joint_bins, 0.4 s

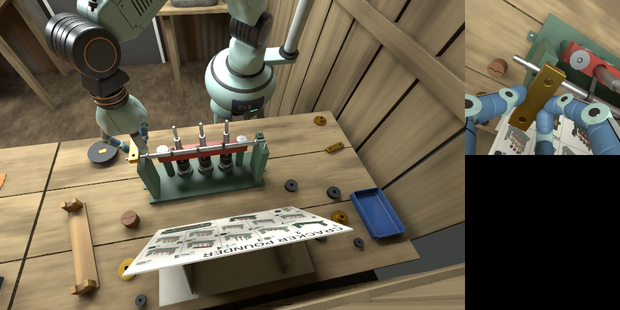R joints 44 28 77 7 69 -136, 401 -382 245, 0 0 -100, 0 100 0, 12, tips 0 -26 146, 5 6 145, -6 6 143. Torso joints 238. Base. Camera 756 -238 685, -55 14 -82, 19 98 4

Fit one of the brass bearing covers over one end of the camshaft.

125 123 139 120 116 128 0 128 128 128 128 128 128 128 128 128 128 128 128 128
